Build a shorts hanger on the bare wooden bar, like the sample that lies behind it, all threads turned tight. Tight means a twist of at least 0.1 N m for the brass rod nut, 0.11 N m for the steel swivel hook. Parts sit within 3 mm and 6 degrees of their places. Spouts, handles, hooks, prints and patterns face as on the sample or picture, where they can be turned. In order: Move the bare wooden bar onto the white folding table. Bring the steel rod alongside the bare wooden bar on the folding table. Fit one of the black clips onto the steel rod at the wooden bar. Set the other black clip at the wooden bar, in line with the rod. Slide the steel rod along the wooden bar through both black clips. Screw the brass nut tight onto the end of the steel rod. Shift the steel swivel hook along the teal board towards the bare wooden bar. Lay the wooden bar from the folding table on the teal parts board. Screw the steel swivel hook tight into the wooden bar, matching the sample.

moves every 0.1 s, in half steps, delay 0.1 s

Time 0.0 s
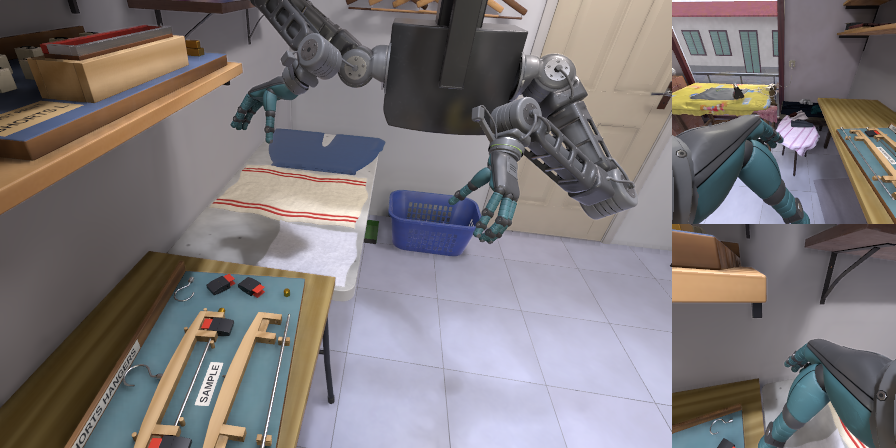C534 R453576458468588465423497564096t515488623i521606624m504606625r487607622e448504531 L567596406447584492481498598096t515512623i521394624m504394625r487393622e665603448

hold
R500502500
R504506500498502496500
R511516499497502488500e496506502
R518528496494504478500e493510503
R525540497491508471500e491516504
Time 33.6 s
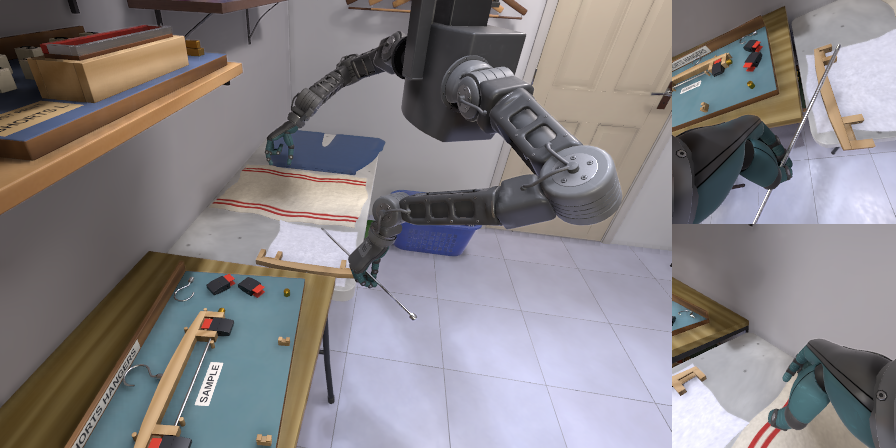C534 R455635546504594466401500487029t515517625i515577625m506544574r490540566e515580648 L531662437538590519587458525000t515457623i521446625m505448624r487451621e599569383

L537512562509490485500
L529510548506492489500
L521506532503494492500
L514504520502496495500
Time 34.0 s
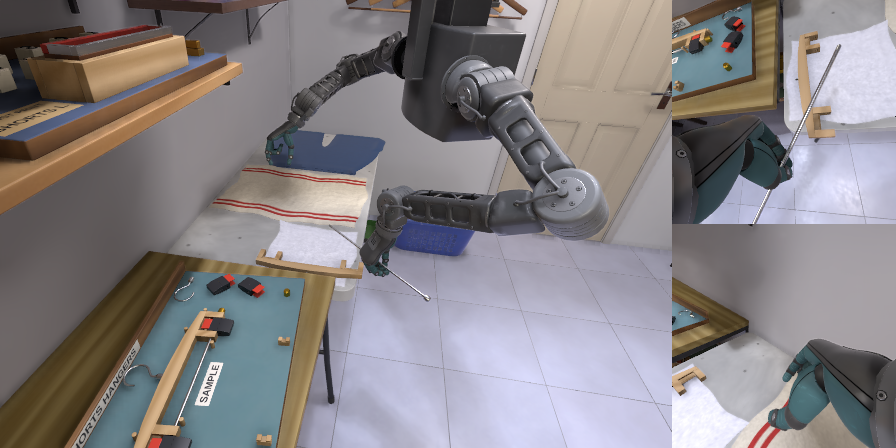C534 R455635546504594466401500487029t515517625i515577625m506544574r490540566e515580648 L538664448545586526581449528000t515457623i521446625m505448624r487451621e600577385

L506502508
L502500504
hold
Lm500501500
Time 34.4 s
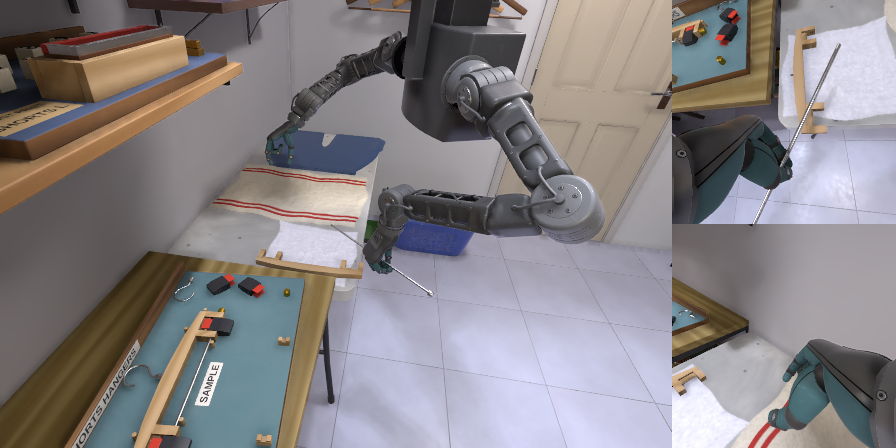C534 R455635546504594466401500487029t515517625i515577625m506544574r490540566e515580648 L540665451546584527580447529000t515457623i521446625m505448625r487451621e601579386

Lr501501500
B500500505
B501500515
B501499527
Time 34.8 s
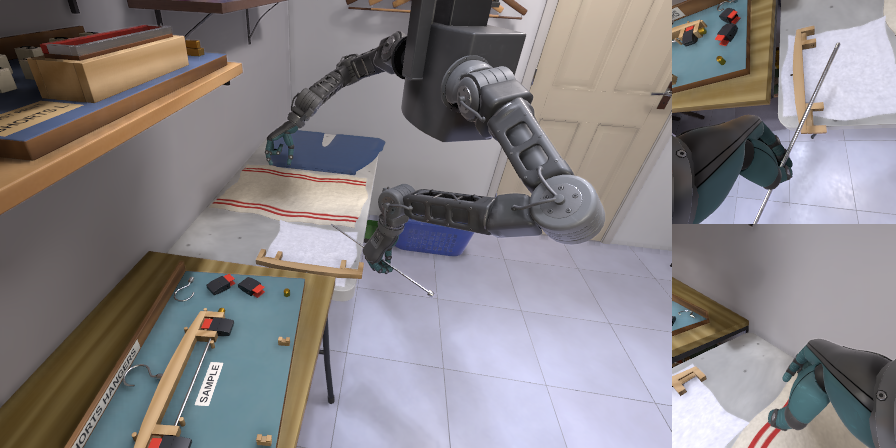C534 R454635545505594466401500487029t515517625i515577625m506544574r490540566e515580648 L540665451546584528580447529000t515457623i521446625m505448625r488451622e601579386

B501499539
B502499549
B503499559
B503498567
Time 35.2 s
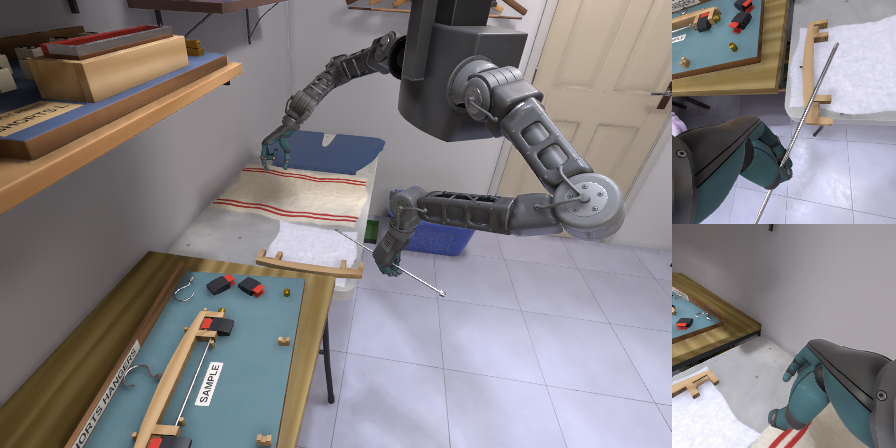C534 R452635530509594467403500475029t515517625i515577625m506544574r490540566e497580638 L549665447543584533575447539000t515457623i521446625m505448625r488451622e620579391

Lt501496499 B503498574
B503498579
B503498582
Lt500496499 B503498584
